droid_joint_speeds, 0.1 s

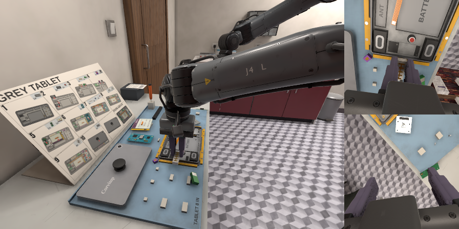R joints -58 -6 12 123 -35 -52 -30, 110 -212 144, 18 21 -96, 76 -65 0, 94. L joints -7 18 -36 89 -31 -71 -30, 271 118 56, 0 1 -100, -99 14 0, 16. Torso joints 726. Base. Camera 254 511 395, 7 -88 -47, -100 -8 -1

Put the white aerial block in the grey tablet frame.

[0.00, 0.00, 0.00, 0.00, 0.00, 0.00, 0.00, 0.00, 0.39, -0.39, -0.35, -0.44, 0.22, -0.11, 0.04, 0.87, 0.000, 0.000, 0.000, 0.00]
